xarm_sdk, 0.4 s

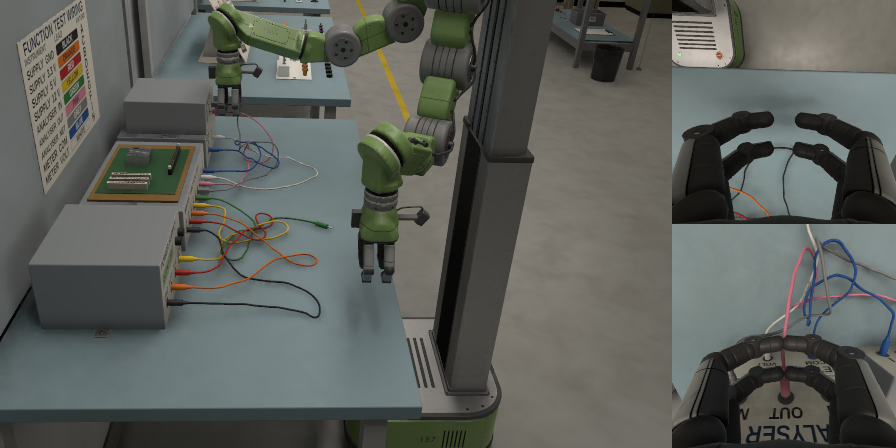R 575 -194 119, -2 0 -100, 2 100 0, 0, tips 19 -6 131, 18 6 132, -18 7 130, -18 -8 130. L 251 545 86, 0 -1 -100, -1 100 -1, 20, tips 18 18 131, 18 -18 130, -18 -19 130, -18 18 131. Base. Camera 411 1590 781, -7 -87 -49, -100 5 5
right.set_servo_cartesian([575.3, -194.4, 118.8, -179.9, -1.0, 179.1])
right.set_gripper_position(0)
right.move_thumb(18.8, -6.2, 130.6)
right.move_index(18.4, 6.0, 131.6)
right.move_middle(-18.4, 7.5, 130.1)
right.move_ring(-18.4, -8.0, 130.0)
left.set_servo_cartesian([250.6, 544.6, 86.1, -179.6, 0.2, -179.7])
left.set_gripper_position(136)
left.move_thumb(18.2, 18.1, 130.5)
left.move_index(18.4, -18.1, 130.4)
left.move_middle(-18.4, -18.5, 130.4)
left.move_ring(-18.4, 18.0, 130.5)
base.move(0.0, 0.0, 0.0)

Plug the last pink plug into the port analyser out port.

right.set_servo_cartesian([578.1, -194.4, 119.9, -179.9, -0.9, 179.1])
right.move_thumb(18.8, 14.8, 112.6)
right.move_index(18.4, -26.0, 101.6)
right.move_middle(-18.4, -21.5, 104.1)
right.move_ring(-18.4, 22.0, 104.0)
left.set_servo_cartesian([250.8, 544.6, 86.1, -179.7, 0.2, -179.7])
left.move_index(18.4, -17.8, 130.3)
left.move_middle(-18.4, -18.6, 130.4)
left.move_ring(-18.4, 17.7, 130.4)
